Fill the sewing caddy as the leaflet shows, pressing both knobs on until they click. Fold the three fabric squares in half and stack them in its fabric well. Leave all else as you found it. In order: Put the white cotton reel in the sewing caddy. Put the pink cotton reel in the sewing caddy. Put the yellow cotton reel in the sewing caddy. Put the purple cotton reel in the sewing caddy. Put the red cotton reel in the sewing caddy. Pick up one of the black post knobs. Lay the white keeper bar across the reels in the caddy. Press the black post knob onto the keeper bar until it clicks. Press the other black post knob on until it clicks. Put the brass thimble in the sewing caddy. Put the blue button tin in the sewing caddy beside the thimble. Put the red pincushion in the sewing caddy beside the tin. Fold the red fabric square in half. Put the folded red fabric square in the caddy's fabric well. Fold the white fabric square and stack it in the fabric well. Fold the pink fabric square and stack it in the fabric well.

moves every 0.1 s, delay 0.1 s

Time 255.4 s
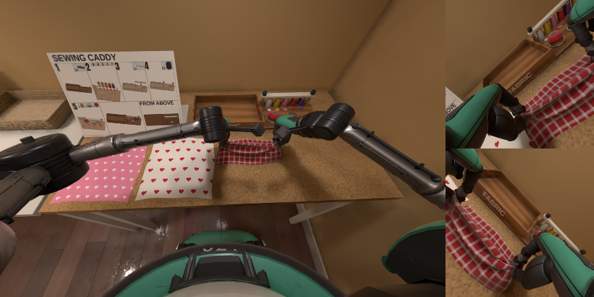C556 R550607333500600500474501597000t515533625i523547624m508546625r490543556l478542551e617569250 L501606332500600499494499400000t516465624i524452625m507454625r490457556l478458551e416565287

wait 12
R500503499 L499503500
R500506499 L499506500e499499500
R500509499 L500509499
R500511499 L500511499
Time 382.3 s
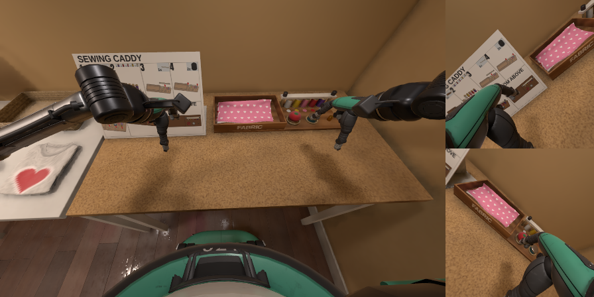C556 R578584325500600499484501599096t515488623i524606624m507606625r490540566l478539560e629526231 L462583324500600500499500400096t515512623i524394624m506394626r490460566l478461559e386553265

hold
hold
hold
hold
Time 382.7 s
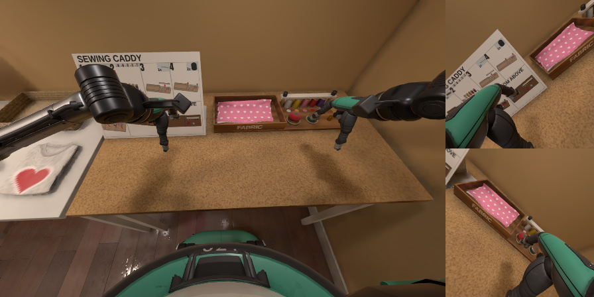C556 R577584325500600498484501599096t515488623i524606624m507606625r490540566l478539560e629527231 L462583324500600500499500400096t515512623i524394624m506394626r490460566l478461559e386553265

hold
hold
hold
hold
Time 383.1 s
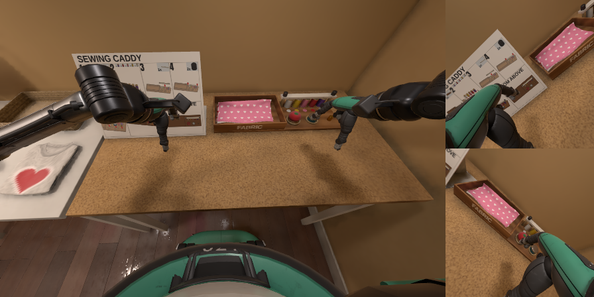C556 R578584325500600498484501599096t515488623i524606624m507606625r490540566l478539560e629527231 L462583324500600500499500400096t515512623i524394624m506394626r490460566l478461559e386553265

hold
hold
hold
hold
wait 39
done
